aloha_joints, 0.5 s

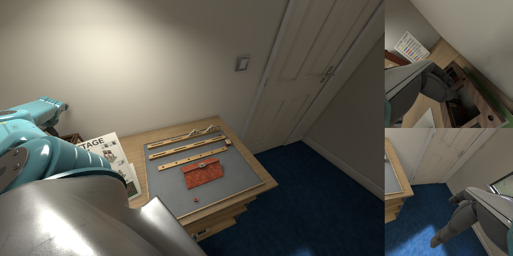R joints 76 52 -58 134 -123 100 -111, 429 -200 308, 0 0 -100, 100 0 0, 96, tips 15 -12 123, 21 106 124, 4 106 125. L joints 116 110 -128 41 58 -74 97, -39 852 137, -2 1 -100, 90 -44 -2, 11, tips 14 -31 125, 21 -57 126, 5 -57 126. Torso joints 374. Base. Head 43 41. Camera 108 57 618, 55 51 -66, 68 -73 0
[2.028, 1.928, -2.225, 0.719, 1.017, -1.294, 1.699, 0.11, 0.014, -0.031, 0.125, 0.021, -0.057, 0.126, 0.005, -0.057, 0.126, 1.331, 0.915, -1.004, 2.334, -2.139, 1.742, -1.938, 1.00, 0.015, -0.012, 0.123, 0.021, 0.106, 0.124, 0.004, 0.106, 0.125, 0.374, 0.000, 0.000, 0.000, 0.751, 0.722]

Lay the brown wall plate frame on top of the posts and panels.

[2.067, 1.920, -2.281, 0.695, 1.029, -1.274, 1.699, 0.12, 0.014, -0.030, 0.125, 0.021, -0.058, 0.126, 0.005, -0.058, 0.126, 1.332, 0.914, -1.005, 2.334, -2.139, 1.743, -1.937, 1.00, 0.015, -0.012, 0.123, 0.021, 0.106, 0.124, 0.004, 0.106, 0.125, 0.374, 0.000, 0.000, 0.000, 0.749, 0.722]
